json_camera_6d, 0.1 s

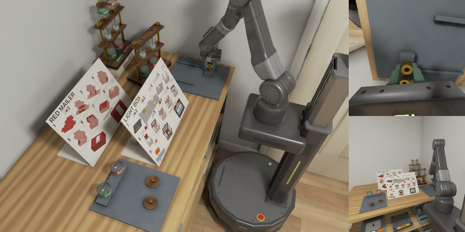R 198 -280 1689, 3 54 84, -99 -11 11, 29. Base. Camera 1165, 0 -65 -76
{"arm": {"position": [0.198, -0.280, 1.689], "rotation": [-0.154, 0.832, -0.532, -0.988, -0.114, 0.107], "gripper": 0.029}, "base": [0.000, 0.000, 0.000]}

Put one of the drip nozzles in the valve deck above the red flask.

{"arm": {"position": [0.198, -0.298, 1.668], "rotation": [-0.153, 0.833, -0.532, -0.988, -0.114, 0.106], "gripper": 0.000}, "base": [0.000, 0.000, 0.000]}
